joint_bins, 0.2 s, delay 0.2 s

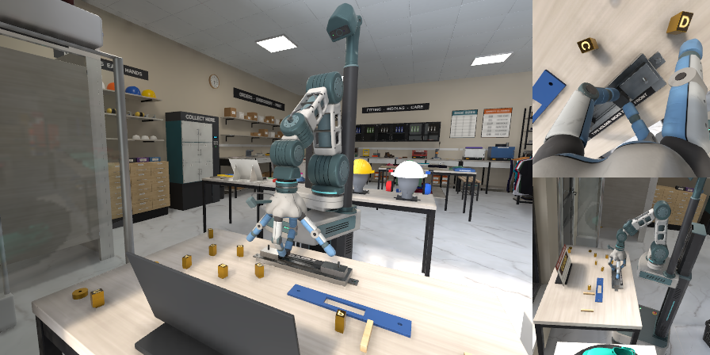R joints -93 80 3 137 0 39 171, 306 224 45, 0 0 -100, -93 -37 0, 15, tips 0 -17 157, 115 0 146, 0 17 157, -126 0 136. Torso joints 594. Base. Camera 765 706 324, -62 -77 -12, -78 63 1

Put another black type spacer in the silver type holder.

129 128 129 129 128 126 127 1 128 128 128 128 128 128 128 128 128 128 128 128 128 128 128 128
